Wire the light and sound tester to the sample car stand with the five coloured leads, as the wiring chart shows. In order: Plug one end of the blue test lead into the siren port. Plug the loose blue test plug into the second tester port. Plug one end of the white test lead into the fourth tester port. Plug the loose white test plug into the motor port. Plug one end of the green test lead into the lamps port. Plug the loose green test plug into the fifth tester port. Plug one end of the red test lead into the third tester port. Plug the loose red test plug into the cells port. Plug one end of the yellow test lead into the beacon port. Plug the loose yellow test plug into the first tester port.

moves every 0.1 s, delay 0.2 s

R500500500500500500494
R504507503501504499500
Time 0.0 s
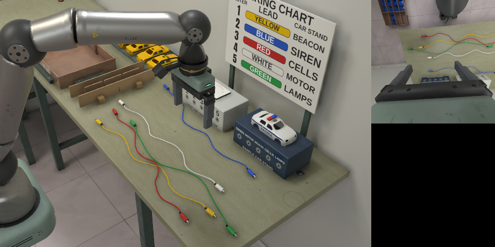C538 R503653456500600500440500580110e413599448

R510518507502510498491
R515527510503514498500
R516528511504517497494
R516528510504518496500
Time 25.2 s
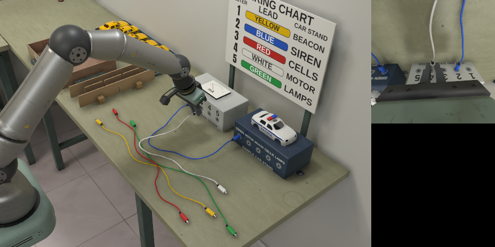C538 R511714537528593524435499576012e429615474

R502505502500501500500
hold
R500500500
hold
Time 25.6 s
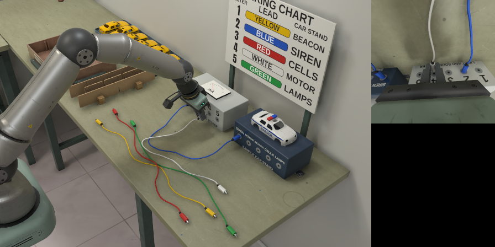C538 R513718538530593523440500580012e432619479

hold
R502500501
R504500503
R506501504
R506501505
R507500505
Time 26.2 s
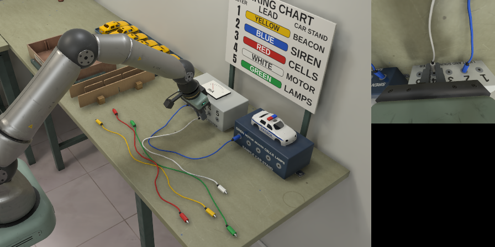C538 R514718539530593523440500580012e433620479

R508500506
R508500506
R508500505
hold
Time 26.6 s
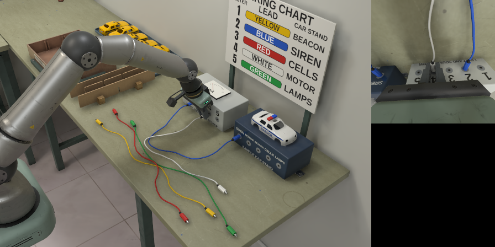C538 R516718540528593522440500580012e434622480

hold
R502500501
R500500499
hold
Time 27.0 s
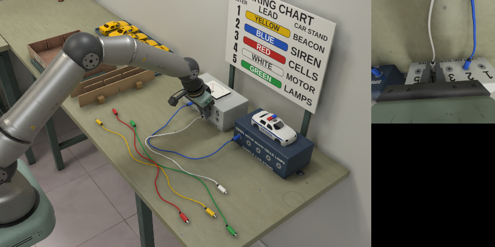C538 R517718541528593522440500580012e435623481

R500500499
hold
hold
R500500499500500500512
hold
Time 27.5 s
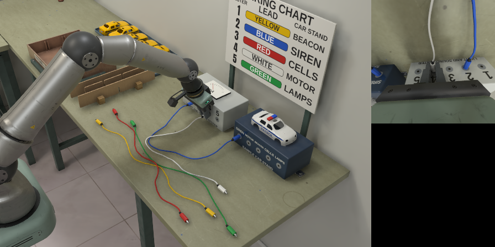C538 R517718541529593523440500580012e435622481

hold
hold
R497493498499502500500
R494480494500507500500
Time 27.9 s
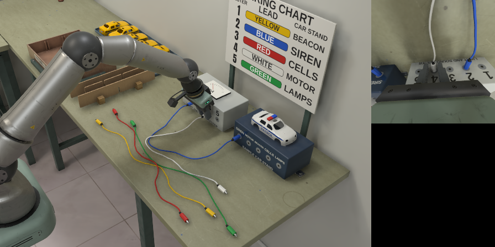C538 R517718541529593523440500580024e435622480

R493474487500511499500
R495477478500515500500
R499485473500517500500
R502492470500518500500
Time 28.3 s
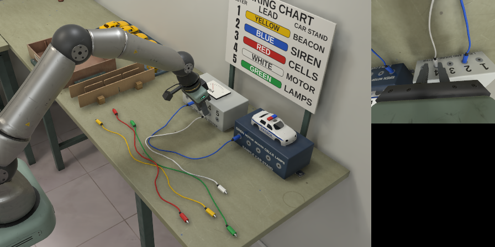C538 R514710536533593519450500587024e429617480

R504498469499518500500e494494497
R505500469499518500500e496496498
R505501470500518500504e496497501
R505501471500518500500
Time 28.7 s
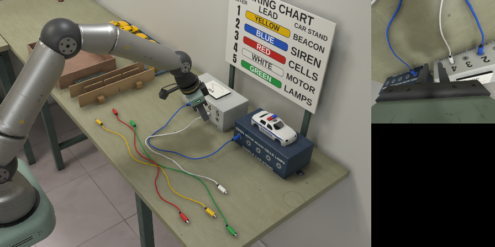C538 R515707523536593509476500597024e424612478

R505502471500518500500
R504501471500518500500
R504501471500518500504
R504501471500518500500
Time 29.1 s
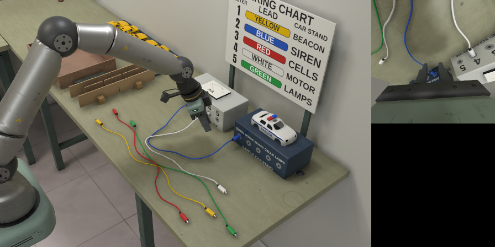C538 R517708510538593499503500600028e422611479

R504501472499518500500
R504501471499518500500
R504501471500517500503
R504501470500517500500
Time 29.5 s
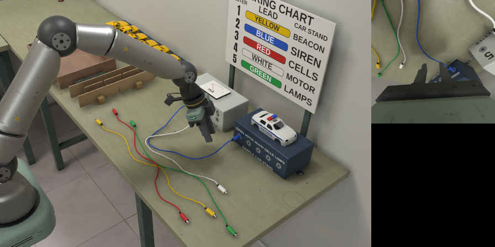C538 R519708497536593488530500595032e422611480

R504501470500518500500
R503502470500518500500
R503503469499518500500
R503505468499518500500
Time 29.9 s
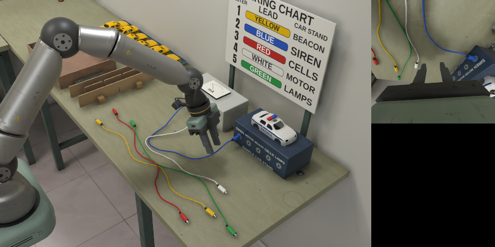C538 R521709484531593480555500584035e423613480

R503506468500517500500
R502507469500516500500
R502508476500512500500
R501505488
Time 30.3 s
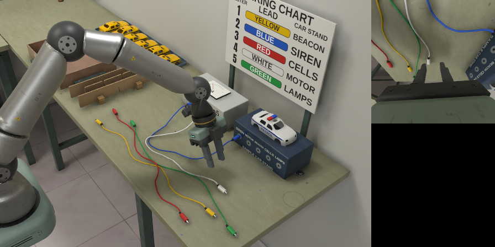C538 R522711470525593472575500566035e427615481

R500501495500501500500
R500500499
hold
hold
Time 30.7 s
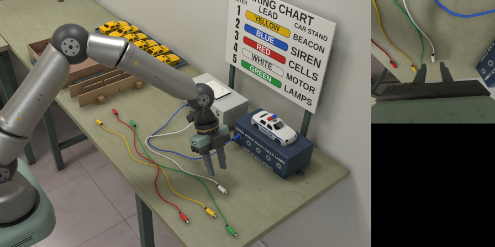C538 R522713465523593470580500560035e429617480

hold
R502509498500500500495
R504519495500500500490
R505524493
R505523493
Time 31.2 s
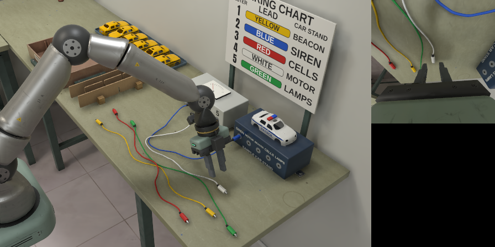C538 R523715464523593470580500560025e430617480

R504519494
R504514495
R502509497
R501506499
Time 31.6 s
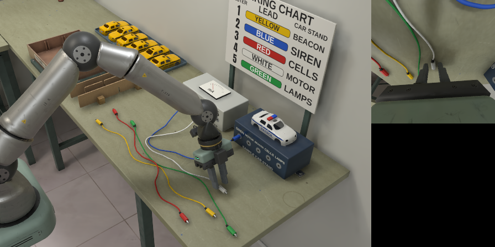C538 R525725461522593470580500560025e435622481

hold
hold
R500500500500499500475
hold
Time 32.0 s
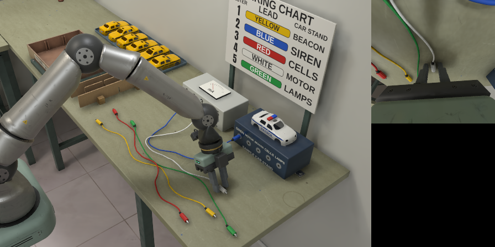C538 R525727461522593470580500560025e436623481

R500500500500500500500
hold
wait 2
R500489501500495500500
R500478502500490500500
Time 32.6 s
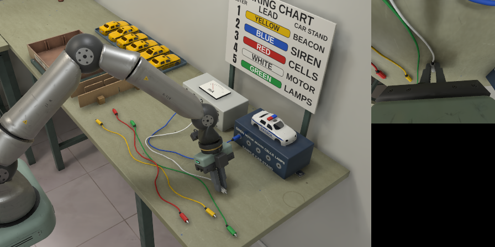C538 R525727461523593470580500560012e436623481

R499474503500486500500
R500476504500484500500
R500477505500483500500
R502479507500482500500
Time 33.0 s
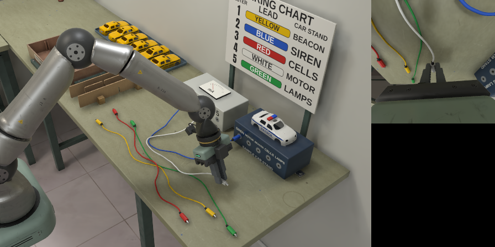C538 R525718462527593474568500573012e432618477

R504482511500482500500
R505485514500482500500
R507489516500482500500
R508492518500482500500
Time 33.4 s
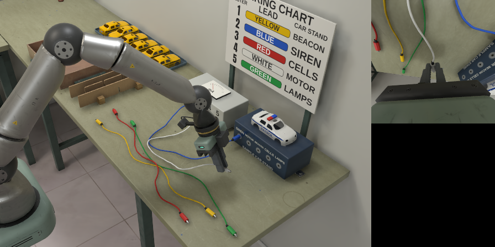C538 R526709466533593482546500589012e428612471

R509496519500483500500
R509499520500483500500
R509501520501482500500
R509501519501482500500
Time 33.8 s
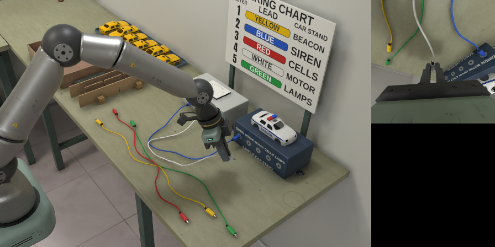C538 R530706474537593492521501598012e428611467

R509501519500482500500
R509501520500482500500
R509502520500482500500
R509504519500483500500
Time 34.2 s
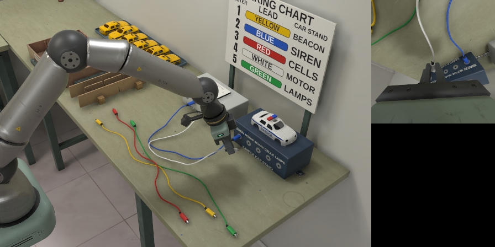C538 R534707483537593502493500600012e432613464

R509507519501483500500
R510510518501482500500
R510513516500482500500
R510516514500482500500
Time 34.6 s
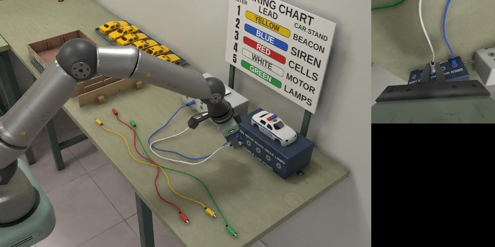C538 R538709491535593512467500594012e437617461

R509518511500484500500
R508518508500487500500
R504511505500492500500
R502505502
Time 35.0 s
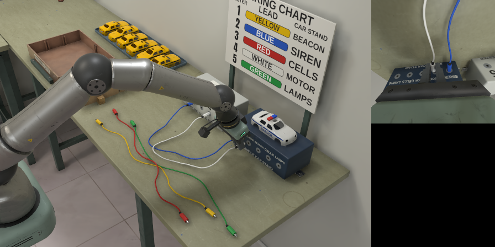C538 R542716497531593520444500583012e445624458

hold
hold
hold
R501499502501500499500
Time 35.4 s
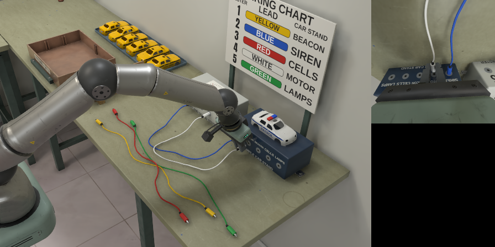C538 R543719498530593522440500580012e448628457

R503499503501500498500
R505499504
R507500505
R507500505
R508500506
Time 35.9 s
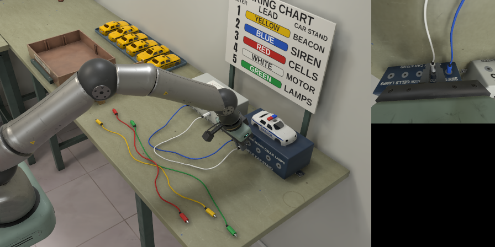C538 R544718499531592523440501580012e448628457

R508500506
R507500506
hold
R504500503
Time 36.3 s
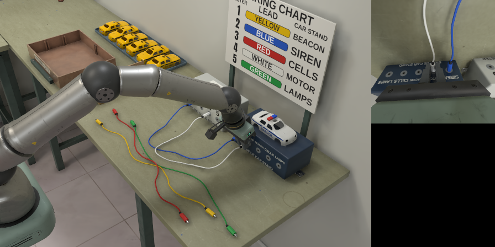C538 R546718500530593522440500580012e450630458

R502500501
R500500500
R499500500
hold
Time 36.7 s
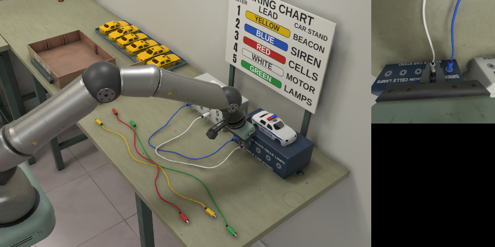C538 R547718501531593522440501580012e450631459

hold
R499500500500500500512
hold
hold
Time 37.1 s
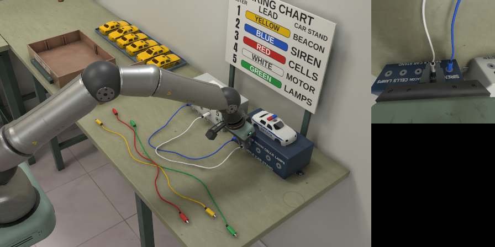C538 R547718501532592523440501580012e449630458

hold
R498493497500502500500
R494481493501507500500
R491474487501512500500
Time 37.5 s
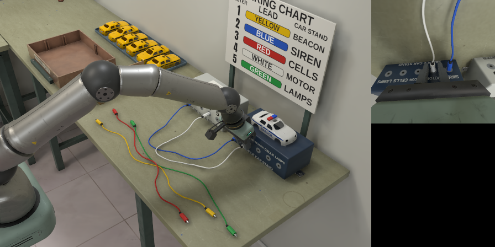C538 R546718500532592523441501580024e449630458

R490477480500515501500
R491485474499517501500
R492493471500519500500
R493498471500519500500
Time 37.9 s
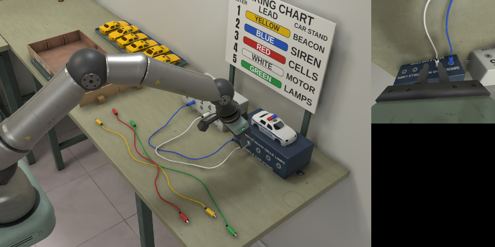C538 R543708493535592517457500590024e443622458

R494500470500518501500
R494501471500518501504
R494501471499519500500
R494501472499519500500
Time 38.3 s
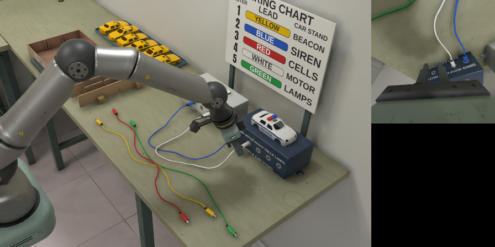C538 R539708480538592507484499599024e437616459

R494501473500518500500
R494501472500518500504
R493501472500519501500
R494501472500519501500
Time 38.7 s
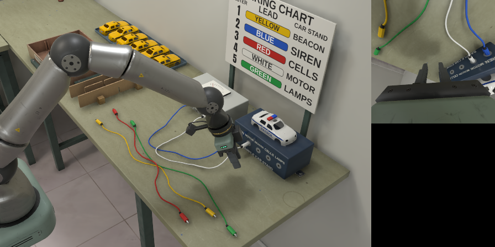C538 R537708468538592496513500599032e434614462

R494501472500518500500
R493502473500518500503
R493502472500518500500
R493502471500518501500
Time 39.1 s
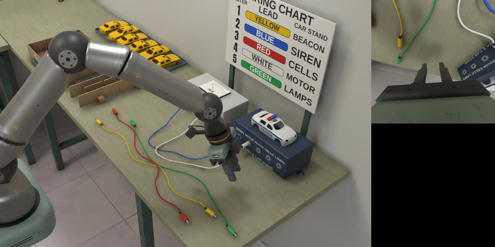C538 R534708456535592485540499592035e432613463

R492502471500519501500
R492503471500519500500
R492504470500518500500
R491506469500518500500
